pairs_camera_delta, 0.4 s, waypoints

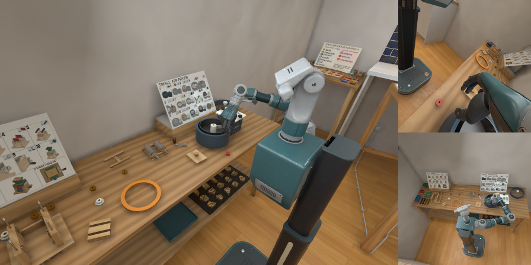R 170 -18 1197, -5 83 56, -57 43 -70, 44, tips 15 17 124, 24 76 125, 7 76 125, -10 40 66, -21 39 60. Base. Camera 815, 5 -83 -55

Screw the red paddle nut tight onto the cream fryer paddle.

position x=+6 y=+85 z=+32 rotation rx=+0.1 ry=+0.0 rz=+0.5 grip=-1 thumb thumb_x=+0 thumb_y=+0 thumb_z=+0 index index_x=+0 index_y=+0 index_z=+0 middle middle_x=+0 middle_y=-1 middle_z=+0 ring ring_x=+0 ring_y=+0 ring_z=+0 little little_x=+0 little_y=+0 little_z=+0 | base forward=+0 left=+0 turn_left=+0.0
